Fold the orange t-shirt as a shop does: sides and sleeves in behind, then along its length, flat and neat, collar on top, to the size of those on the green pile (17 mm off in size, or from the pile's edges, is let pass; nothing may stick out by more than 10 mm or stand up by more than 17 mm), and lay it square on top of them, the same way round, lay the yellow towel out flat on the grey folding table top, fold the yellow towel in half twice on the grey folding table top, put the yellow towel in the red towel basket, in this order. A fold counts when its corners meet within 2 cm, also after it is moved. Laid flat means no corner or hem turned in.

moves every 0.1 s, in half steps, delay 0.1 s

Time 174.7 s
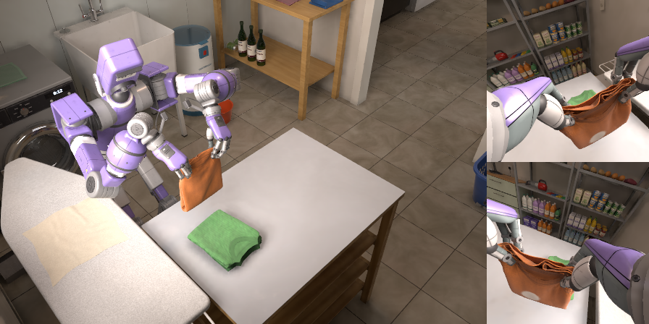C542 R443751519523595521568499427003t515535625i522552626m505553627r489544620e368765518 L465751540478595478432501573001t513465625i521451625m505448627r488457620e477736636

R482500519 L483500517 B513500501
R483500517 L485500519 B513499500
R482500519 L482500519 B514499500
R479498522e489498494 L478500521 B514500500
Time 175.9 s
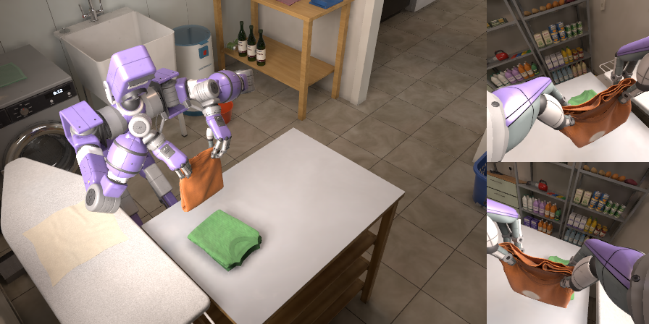C542 R443751519523595521569499427003t515535626i522552626m505553626r489544620e373762499 L465751540478595478432501573001t513465625i521451625m505448627r488457620e491735631

R475500524e488488493 L477500525 B517500500
R477500525e485484493 L477500525 B517500500
R478498526e485482493 L480500525 B516500500
R475498524e485484493 L477500525 B516500500
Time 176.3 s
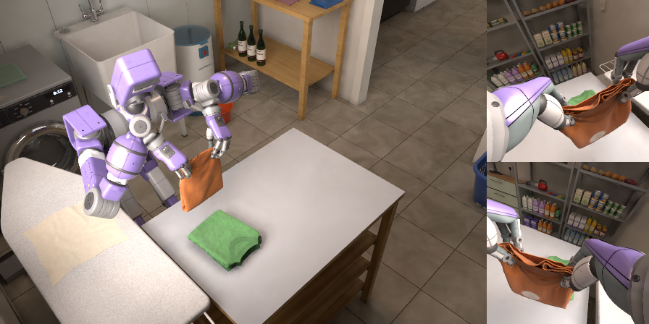C542 R443751519523595521569499427003t515535626i522552626m505553626r489544620e375760492 L465751540478595478431501573001t513465625i521451625m505448627r488457620e496734628

R477500522e487484494 L478500524 B516500500
R479500522e488484495 L479498522 B516500501
R481500523e491486495 L479500522 B516500501
R481500520e493488496 L481500520 B515499500
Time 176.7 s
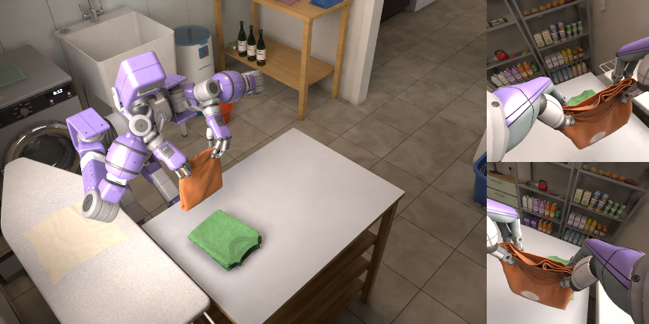C542 R443751519523595521569499427003t515535626i522552626m505553626r489544620e377756485 L465751540478595478431501573001t513465625i521451625m505448627r488457620e500733625

R481500520e493488496 L481500520502502501500 B514499500
R480498518e491482498 L479500519 B513500500
R481498520e494486498 L481500520 B513500500
R485500519e496486499 L486500520 B512500500
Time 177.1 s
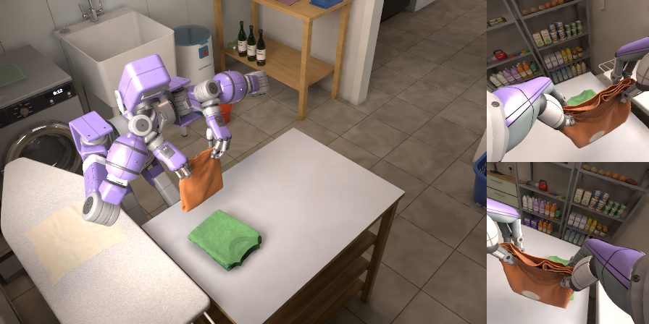C542 R442751519523595521569499427003t515535626i522552626m505553626r489544620e379753480 L464751539477595479432500573001t513465625i521451625m505448627r488457620e504733622

R485500516e496486499 L486500517 B511500500
R486498514e497486500 L486498514 B510500500
R486500514e497490500 L486500514 B510500500
R487500513e497490500 L488500511 B509500501
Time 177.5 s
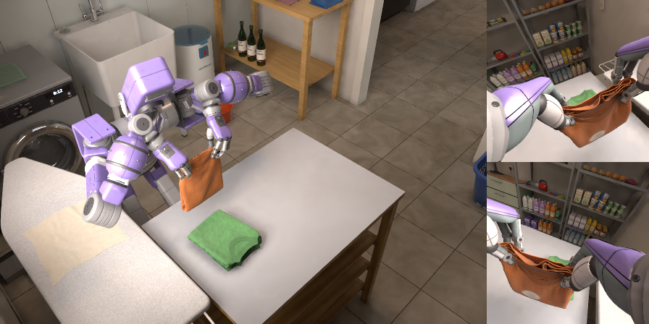C542 R443751519523595521569499427003t515535626i522552626m505553626r489544620e381750476 L465751540477595479432500573001t513465625i521451625m505448627r488457620e507732620

R491500511e497488500 L492500509 B508500501
R492500509 L491500511 B506500500
R494500508 L492500509 B505500500
R492498506 L492498506 B504500500
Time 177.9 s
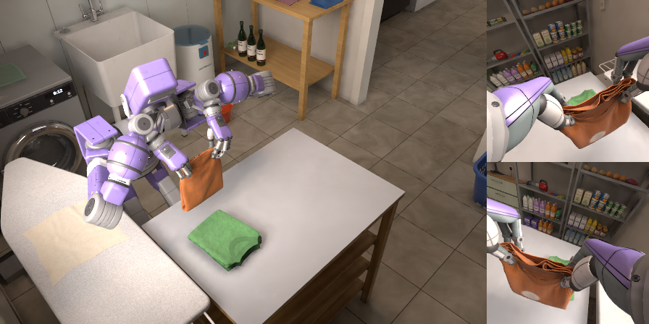C542 R443752519523595521569500427003t515535626i522552626m505553626r489544620e383748473 L465751540477595479432500573001t513465625i521451625m505448627r488457620e510731619

B503500500
R497500503 L497500503 B502500500
hold
hold
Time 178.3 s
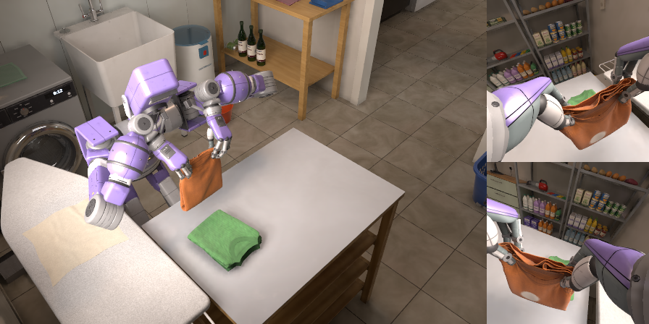C542 R443751519523595521569500428003t515535626i522552626m505553626r489544620e384748472 L465751540477595479432500573001t513465625i521451625m505448627r488457620e510731618

hold
hold
hold
hold
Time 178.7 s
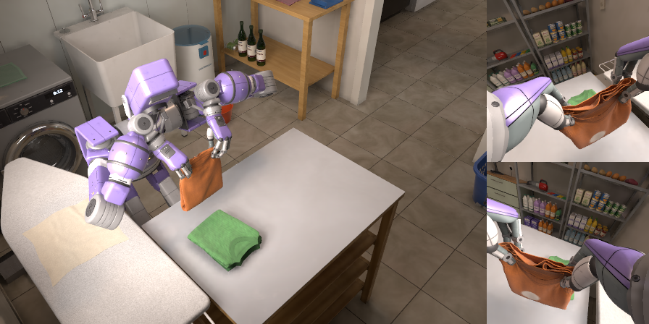C542 R443751519523595521569500428003t515535626i522552626m505553626r489544620e385748472 L465751540477595479432500573001t513465625i521451625m505448627r488457620e510731618

hold
hold
hold
hold
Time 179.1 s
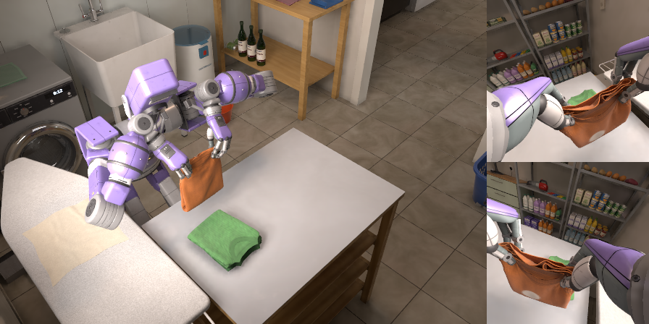C542 R443751519523595521569500428003t515535626i522552626m505553626r489544620e385748472 L465751540477595479432500573001t513465625i521451625m505448627r488457620e510731618

hold
hold
hold
hold
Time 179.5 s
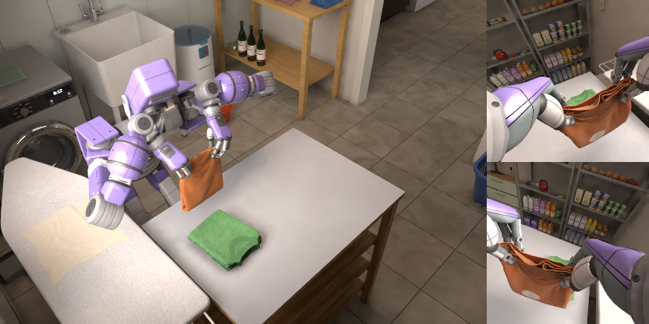C542 R443751519523595521569500428003t515535626i522552626m505553626r489544620e385748472 L465751540477595479432500573001t513465625i521451625m505448627r488457620e511731618

R489510494505498504500e475500495 L488510495505496504500
R480520486508494509500e448502488 L474520491508494509500
R475522480510492510500e433502487 L467522486510492510500
R474522481510492510500e435502491 L469522487510492510500
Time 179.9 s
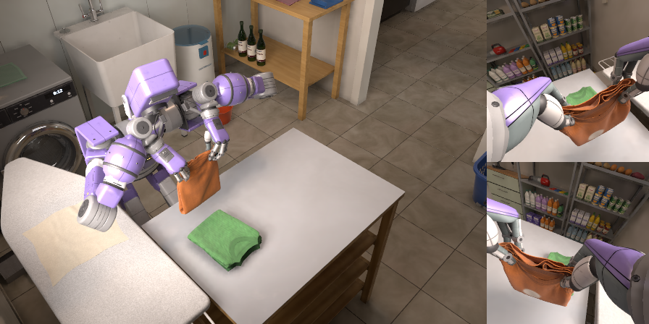C542 R440754517518595525571505430003t515535626i522552626m505553626r489544620e379748471 L461754539474595482430494571001t513465625i521451625m505448627r488457620e510730614

R476522483510494510500e437498495 L471522492510492510500
R477522484510494510500e440498497 L471524492510492510500
R477522484510494510500e442498499 L470524489511494509500
R477524484510494510500e445498501 L472524487509494508500
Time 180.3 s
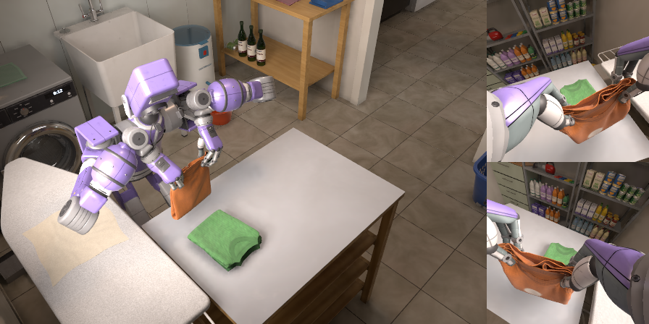C542 R434759514509594533574516434003t515535626i522552626m505553626r489544620e365748470 L454759537468594487426484566001t513465625i521451625m505448627r488457620e510729605

R486522489509496508500e465504502 L484524492506496508500
R495522496506498505500 L496522499505498507500
R502524501505500507500 L502524501505500507500
R503524500503500505500 L503524500503500505500
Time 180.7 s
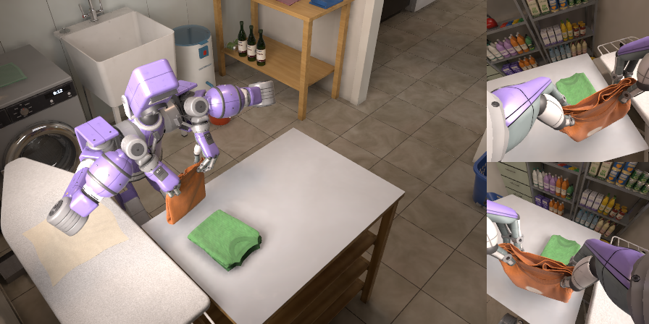C542 R431764512503592538574524437003t515535626i522552626m505553626r489544620e357749470 L451764535463592491426477563001t513465625i521451625m505448627r488457620e509730600

R501526498503500505500 L501526498503500505500
R501524498503500505500 L500524500506500505500
R501524498503500505500 L500524500506500505500
R501524498506500505500 L501524498503500505500
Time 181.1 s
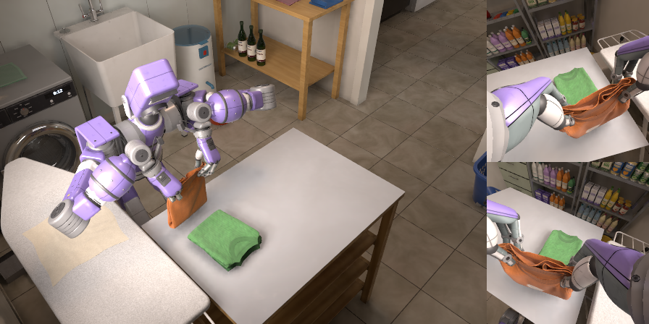C542 R432770512499591541573528438003t515535626i522552626m505553626r489544620e357752470 L451770535459591495427471562001t513465625i521451625m505448627r488457620e510734600

R509514492505500504500 L512514492502500504500
R518504484502500504500 L520504485503500503500
R524500481502500504500 L522500482505500504500
R524500481503500503500 L524500481
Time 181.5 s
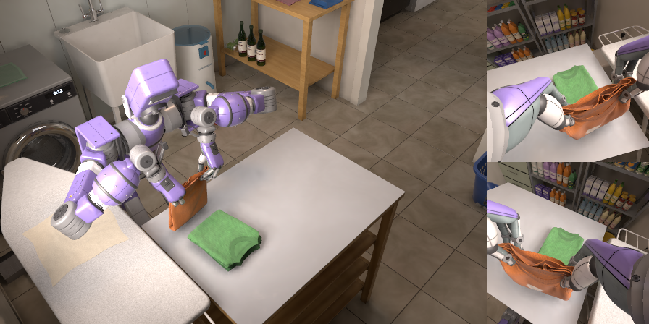C542 R434772510496590543572533439003t515535626i522552626m505553626r489544620e358754470 L454772533457590497428467561001t513465625i521451625m505448627r488457620e511737600

R521500481503500503500 L524500481502500504500
R521500481503500505500 L521500481502500504500
R522500482 L521500481502500504500
R522500482503500503500 L522500482503500503500
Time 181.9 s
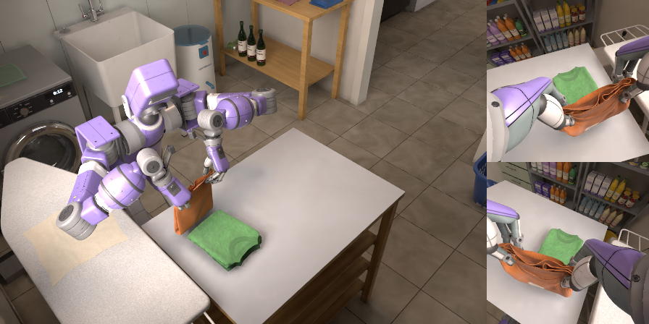C542 R439772506493589546571536440003t515535626i522552626m505553626r489544620e363755470 L459772529454589499429464561001t513465625i521451625m505448627r488457620e511739601

R522500482503500503500t505541480i497476488m500486493 L522500482503500503500
R521500481503500503500 L521500481503500503500
R521500481503502503500i497476488 L521500481502500504500e501500496
R522500479502502504500 L524500481502500504500e500498497
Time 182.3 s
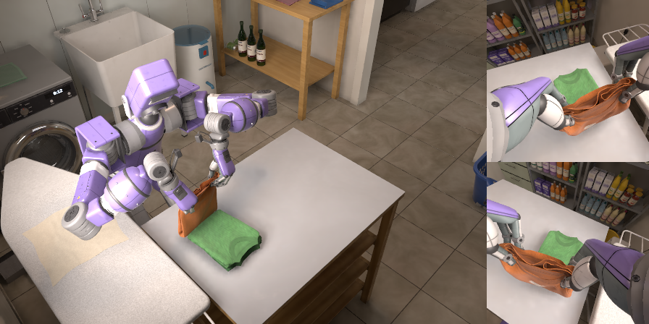C542 R443772503492588547570539441002t514534626i521552626m501552626r489544619e366755470 L463772525452588501430461560001t513465625i521451625m505448627r488457620e511740600

R524500481502500504500 L524500483503498503500
R522502482505500504500 L522502482505498504500
R521502481505500504500 L521502481503500505500
R522502482502500504500i497476488 L521502481502500504500
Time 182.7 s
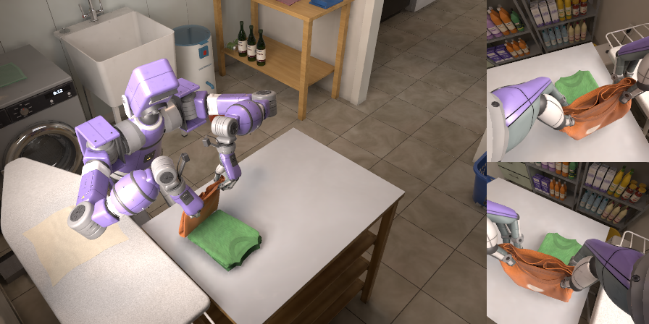C542 R449772498489586550569543441002t514534626i521551626m501552626r489543619e371755470 L468772521449586503431457558001t513465625i521451625m505448627r488457620e511740598

R522500482502500504500 L522500482503500503500
R522500482505500504500 L522500482505500504500
R521502481505500504500 L522502482503500505500
R521502481502500504500 L522504482502500504500
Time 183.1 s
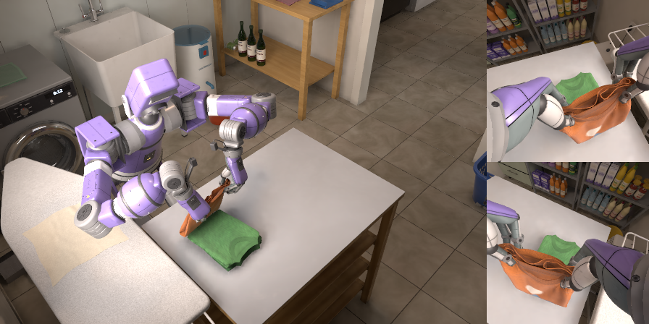C542 R453773494486584553567547443002t514534626i522551626m501552626r489543619e376754471 L473772517446584505433453557001t513465625i521451625m505448627r488457620e510741596

R520506482502500504500 L520506482503500503500
R517510486503500503500 L517508486503500503500
R516510487503500503500 L516510487502500504500
R516510487502502504500 L516510487502500504500
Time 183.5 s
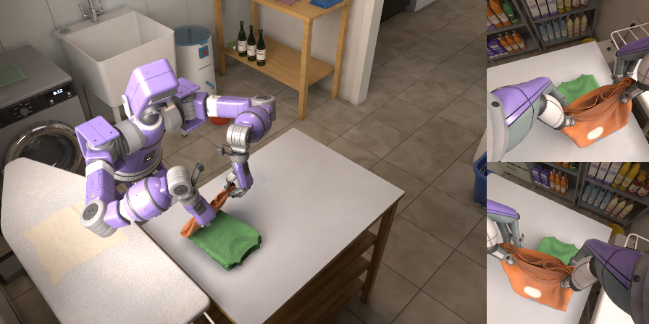C542 R457774490484582554566550444002t514534626i522551626m501552626r489543619e380754471 L477774513444582507434450556001t513465625i521451625m505448627r488457620e510743594

R517510486502500504500 L517510486503500503500
R517510486503500503500 L517510486503500503500
R516510487503500503500 L516510487503500503500
R516510487503500505500 L516510487503500503500
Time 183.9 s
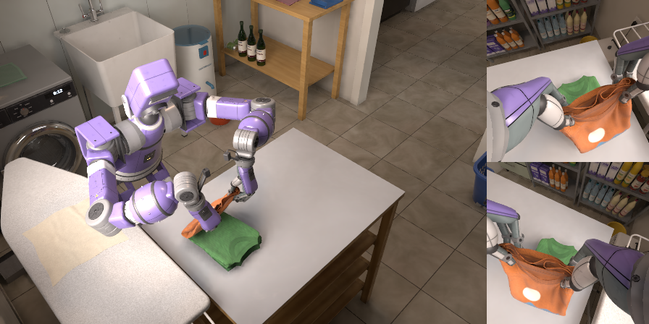C542 R461776487482581556565553445002t514534626i522551626m501552626r489543619e384755472 L481776510442581509435447555001t513465625i521451625m505448627r488457620e509744591

R516510487 L516510487502500504500
R514510489503500503500 L514510489502500504500
R509506492 L509506492
hold
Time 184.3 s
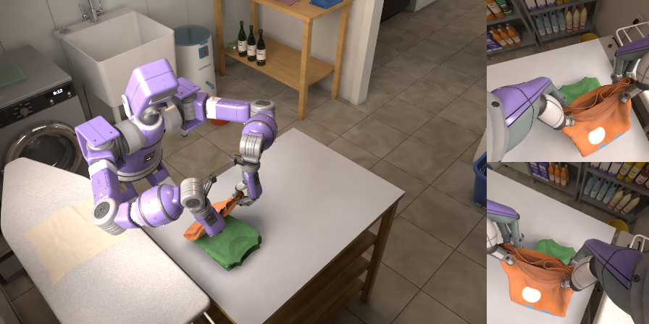C542 R464778485479579558563556446002t514534626i522551626m501552626r489543619e388755473 L484778508440579511437444554001t513465625i521451625m505448627r488457620e509745589

hold
hold
hold
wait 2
R504504495502502501500 L505504497503500503500
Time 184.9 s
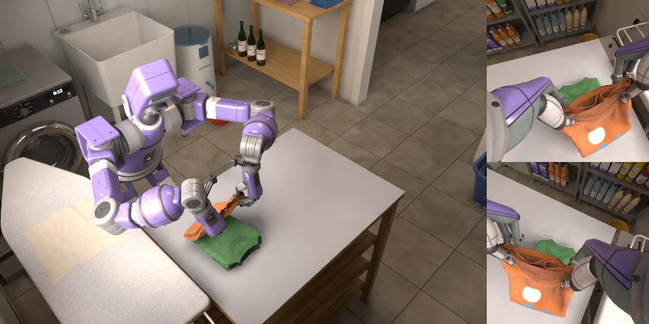C542 R464778485480579558563556446002t514534626i522551626m501552626r489543619e388755474 L484778508440579511437445554001t513465625i521451625m505448627r488457620e509746589

R508508494503504503500 L512508492505502504500
R511510493503504505500 L514510489503504503500e496498489
R512510492503504505500e512494505 L514510489503504503500e495498488
R511508493503504503500 L513508490502504504500e496502486
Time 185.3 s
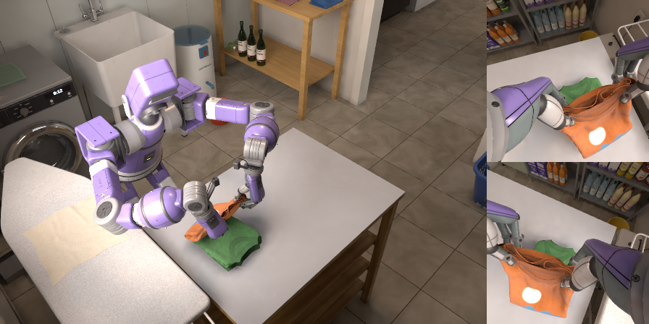C542 R466780484479577560561558446002t514534626i522551626m501552626r489543619e390755474 L486780506439578513439442554001t513465625i521451625m505448627r488457620e508746587

R511508493503504503500 L513510490502504504500
R509514495 L512512492503502503500
R508512494502502501500 L509510492503502503500
R507514495502502504500 L509514492
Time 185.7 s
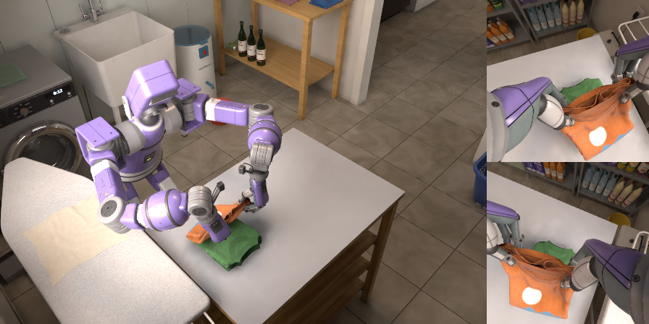C542 R468782482479576562558560446002t514534626i522551626m501552626r489543619e393755475 L489782504437576516442440554001t513465625i521451625m505448627r488457620e507746584

R508514494502502504500 L509516492502502501500
R508514494 L511516493503502503500
R508514494502502501500 L508514494
R508514494503502503500 L508512494502502501500
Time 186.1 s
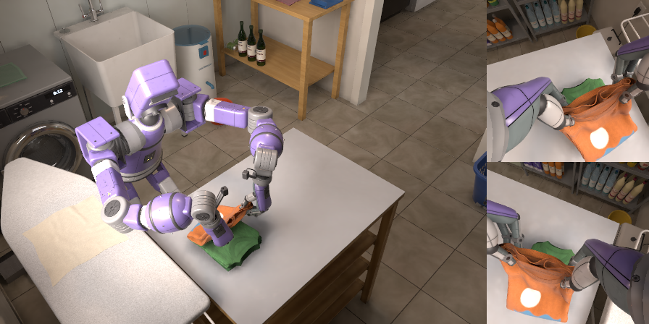C542 R470785481478574563556562446002t514534626i522551626m501552626r489543619e395756476 L491785503436574519444437554001t513465625i521451625m505448627r488457620e506748581

R508514494503502503500 L509514492503502503500
R507516495503502503500 L508516494
R505518494503500503500 L507516495503500503500
R505516494 L507516495
